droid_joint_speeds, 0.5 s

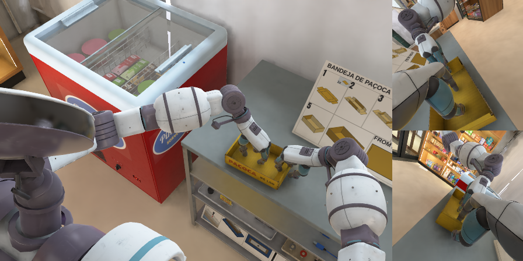R joints 68 48 -51 77 109 -69 -78, 728 -275 35, 2 20 -98, 6 98 20, 9, tips 22 38 152, 23 81 154, 9 54 89. L joints 77 12 -62 70 77 -69 -51, 737 -145 22, 0 1 -100, 8 100 1, 25, tips 21 -26 153, 23 -87 154, 9 -55 91. Torso joints 468. Base. Camera 7 -383 1122, 52 34 -78, 50 -86 -4

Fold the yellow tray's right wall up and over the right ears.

[0.02, 0.01, -0.05, -0.01, 0.00, 0.02, 0.00, 1.00, 0.001, 0.014, -0.003, 0.002, -0.014, -0.002, 0.000, 0.000, -0.002, 0.00, 0.00, 0.00, -0.01, 0.00, 0.00, 0.00, 0.79, 0.000, 0.000, 0.000, 0.000, 0.000, 0.000, 0.000, 0.000, 0.000, 0.002, 0.000, 0.000, 0.000]
